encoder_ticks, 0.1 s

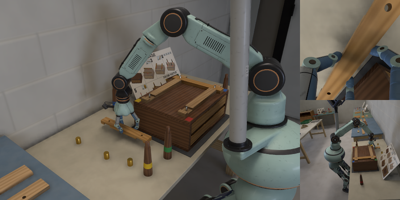R joints -35 51 87 -10 35 115, 431 333 51, 1 0 -100, 31 -95 1, 66, tips 0 -26 148, 43 24 147, -42 24 147. Torso joints 255. Base. Camera -499 819 752, 73 -50 -47, -57 -82 -1
1644,2624,3036,1939,2452,3354,66,0,-26,148,43,24,147,-42,24,147,255,0,0,2048

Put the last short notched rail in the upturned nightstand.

1640,2573,3047,1947,2493,3348,52,0,-2,137,32,5,144,-31,5,144,255,0,0,2048
